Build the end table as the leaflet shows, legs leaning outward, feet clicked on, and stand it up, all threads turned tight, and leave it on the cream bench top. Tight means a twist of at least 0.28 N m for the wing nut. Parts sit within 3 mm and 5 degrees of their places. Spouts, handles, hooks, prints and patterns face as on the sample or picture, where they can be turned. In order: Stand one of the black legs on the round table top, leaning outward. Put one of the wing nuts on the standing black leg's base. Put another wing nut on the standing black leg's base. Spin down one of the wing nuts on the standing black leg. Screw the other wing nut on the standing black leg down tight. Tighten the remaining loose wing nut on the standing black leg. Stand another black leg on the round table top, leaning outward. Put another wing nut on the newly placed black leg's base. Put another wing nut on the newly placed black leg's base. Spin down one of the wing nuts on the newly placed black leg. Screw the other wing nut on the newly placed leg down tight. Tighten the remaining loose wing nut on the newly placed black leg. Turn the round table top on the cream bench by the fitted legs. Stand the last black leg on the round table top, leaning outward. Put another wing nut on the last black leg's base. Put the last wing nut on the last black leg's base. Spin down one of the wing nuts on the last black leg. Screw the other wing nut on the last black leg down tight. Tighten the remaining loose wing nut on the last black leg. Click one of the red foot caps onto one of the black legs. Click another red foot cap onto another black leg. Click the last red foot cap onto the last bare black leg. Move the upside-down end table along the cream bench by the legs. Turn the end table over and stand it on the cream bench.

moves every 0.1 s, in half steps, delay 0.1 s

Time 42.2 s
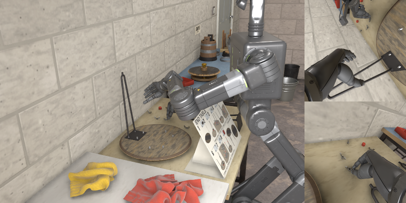C522 R516698685466594491468497595000t515541625i516555626m506544568r490541561l479540555e620659670 L486647631418557502486484402081t515502624i521405625m504406625r488405622l472404607e527616529

R473438464500482500500 L501430498
R454446440500470500500 L501420498
R438456419500458500500e449496524 L499406498
R432468411500452500500 L499404498
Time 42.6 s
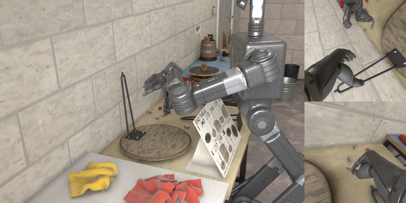C522 R509689676468594486453497588000t514541625i516555626m506544568r490541561l479540555e613658672 L486634630418557502486484402081t515502624i521405625m504406625r488405622l472404607e524609529

R428472406500448500500 L501400498
R428474404500448500500t502506498r500501499l500500499 L501406498
R428472404498448501500 L501416498
R427472402498450501500 L501432498
